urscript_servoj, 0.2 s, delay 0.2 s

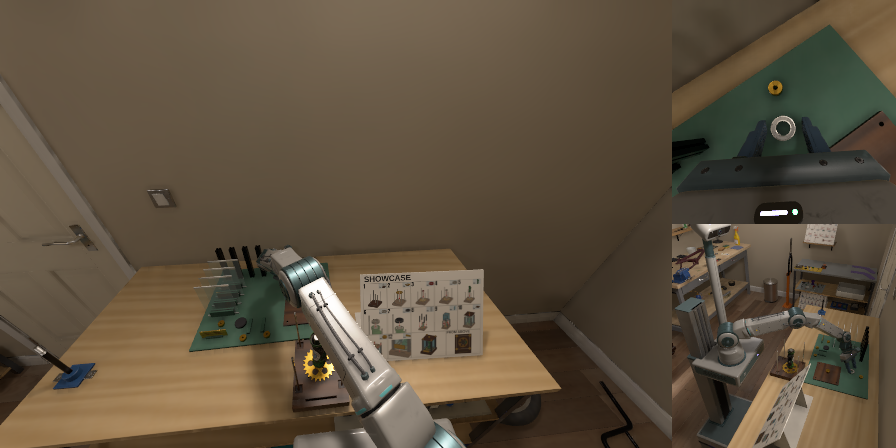R joints -30 73 -1 52 -36 45 -98, 750 286 43, 43 -24 -87, -48 -87 0, 50. Torso joints 600. Base. Camera 12 142 811, 83 -7 -55, -9 -100 0
servoj([-0.5250, 1.2738, -0.0130, 0.9030, -0.6235, 0.7817, -1.7023])
rq_move(139)
set_torso([0.600])
set_base([0.000, 0.000, 0.0000])

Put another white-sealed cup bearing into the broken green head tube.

servoj([-0.5254, 1.3038, -0.0149, 0.8765, -0.6258, 0.7759, -1.6976])
set_base([0.000, 0.000, 0.0001])
